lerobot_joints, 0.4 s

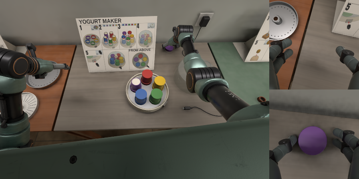R joints 48 9 42 7 -60 79, 756 -340 20, 50 -4 -87, 5 -100 8, 71, tips 0 -43 145, 12 44 147, -12 45 147. L joints 11 30 135 26 -109 116, 488 309 201, 54 6 -84, 10 -99 0, 86, tips 0 52 145, 12 -51 147, -12 -51 147. Torso joints 746. Base. Camera 116 -8 638, 46 -6 -88, -12 -99 0
{"right_j1.pos": 47.8, "right_j2.pos": 9.3, "right_j3.pos": 41.7, "right_j4.pos": 7.5, "right_j5.pos": -59.7, "right_j6.pos": 78.7, "right_grip.pos": 56, "right_thumb_x.pos": 0.0, "right_thumb_y.pos": -43.4, "right_thumb_z.pos": 145.5, "right_index_x.pos": 11.5, "right_index_y.pos": 44.1, "right_index_z.pos": 146.6, "right_middle_x.pos": -11.5, "right_middle_y.pos": 44.9, "right_middle_z.pos": 146.8, "left_j1.pos": 11.2, "left_j2.pos": 29.7, "left_j3.pos": 135.2, "left_j4.pos": 25.7, "left_j5.pos": -109.1, "left_j6.pos": 115.6, "left_grip.pos": 68, "left_thumb_x.pos": 0.0, "left_thumb_y.pos": 52.3, "left_thumb_z.pos": 145.5, "left_index_x.pos": 11.5, "left_index_y.pos": -50.6, "left_index_z.pos": 146.6, "left_middle_x.pos": -11.5, "left_middle_y.pos": -50.7, "left_middle_z.pos": 147.1, "t1.pos": 745.9, "forward.pos": 0.0, "left.pos": 0.0, "turn_left.pos": 0.0}

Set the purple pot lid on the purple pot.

{"right_j1.pos": 47.7, "right_j2.pos": 9.1, "right_j3.pos": 41.7, "right_j4.pos": 6.9, "right_j5.pos": -60.0, "right_j6.pos": 78.9, "right_grip.pos": 33, "right_thumb_x.pos": 0.0, "right_thumb_y.pos": -28.0, "right_thumb_z.pos": 145.5, "right_index_x.pos": 11.5, "right_index_y.pos": 27.0, "right_index_z.pos": 146.7, "right_middle_x.pos": -11.5, "right_middle_y.pos": 27.6, "right_middle_z.pos": 146.8, "left_j1.pos": 11.3, "left_j2.pos": 29.6, "left_j3.pos": 135.2, "left_j4.pos": 25.6, "left_j5.pos": -109.2, "left_j6.pos": 115.5, "left_grip.pos": 68, "left_thumb_x.pos": 0.0, "left_thumb_y.pos": 52.6, "left_thumb_z.pos": 145.2, "left_index_x.pos": 11.5, "left_index_y.pos": -50.3, "left_index_z.pos": 146.5, "left_middle_x.pos": -11.5, "left_middle_y.pos": -51.0, "left_middle_z.pos": 147.1, "t1.pos": 745.7, "forward.pos": 0.0, "left.pos": 0.0, "turn_left.pos": 0.0}
